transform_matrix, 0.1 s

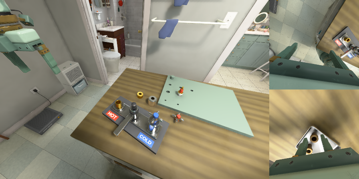R 308 -793 51, 1 0 -100, 67 -75 0, 44. L 436 368 273, 0 0 -100, 0 -100 0, 110. Base. Camera 181 6 441, 73 6 -69, 8 -100 0
right matrix: 0.746 0.666 0.008 0.308 0.666 -0.746 0.002 -0.793 0.007 0.004 -1.000 0.051; gripper: 0.044
left matrix: 1.000 0.001 -0.001 0.436 0.001 -1.000 0.001 0.368 -0.001 -0.001 -1.000 0.273; gripper: 0.110
base: 0.000 0.000 0.000

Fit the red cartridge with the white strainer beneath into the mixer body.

right matrix: 0.752 0.659 0.008 0.312 0.659 -0.752 0.002 -0.785 0.007 0.004 -1.000 0.067
left matrix: 1.000 0.000 0.000 0.436 0.000 -1.000 0.000 0.368 0.000 0.000 -1.000 0.272
